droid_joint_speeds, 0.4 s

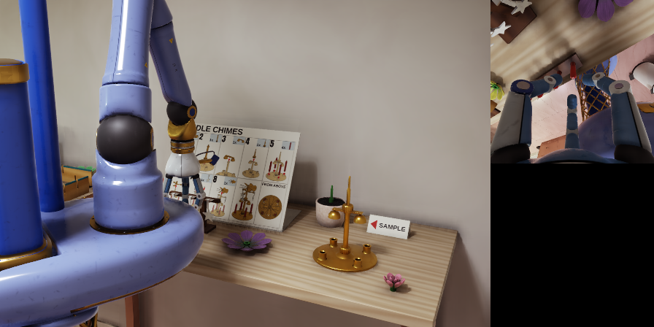R joints -62 20 -22 143 23 20 141, 270 185 125, 0 0 -100, -52 -85 0, 36, tips 0 -26 146, 23 13 146, -23 13 146. Torso joints 584. Base. Camera -286 -985 598, 52 81 -27, 85 -53 1

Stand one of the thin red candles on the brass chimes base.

[0.31, 0.25, 0.31, 0.00, 0.25, -0.27, -0.29, 0.82, 0.000, 0.012, -0.003, -0.013, -0.008, -0.004, 0.016, -0.009, -0.006, 0.000, 0.000, 0.000, 0.000]
